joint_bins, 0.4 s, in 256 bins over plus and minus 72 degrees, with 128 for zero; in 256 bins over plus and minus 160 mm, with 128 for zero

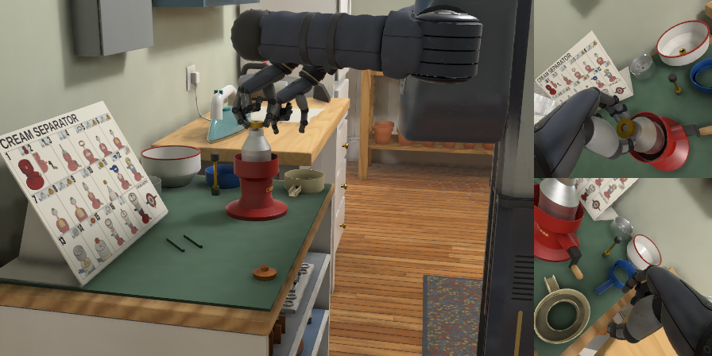R joints 49 100 -68 119 88 -33 -3, 425 -413 159, 0 0 -100, 92 39 0, 36, tips 15 12 124, 15 82 125, 7 44 75, -10 40 65, -22 39 59. L joints 93 -12 -93 89 58 -100 111, 464 -165 224, 0 0 -100, -98 -21 0, 29, tips 15 -24 125, 24 -68 126, 6 -69 125, -10 -40 66, -22 -39 59. Torso joints 708. Base. Camera 156 1319 517, 18 -95 -27, -98 -19 0

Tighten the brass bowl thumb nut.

128 128 127 127 128 129 127 94 128 128 128 128 128 128 128 128 128 128 128 128 128 128 128 123 152 132 144 126 177 50 33 128 120 126 128 132 127 127 132 127 128 128 125 129 128 126 130 128 128 128
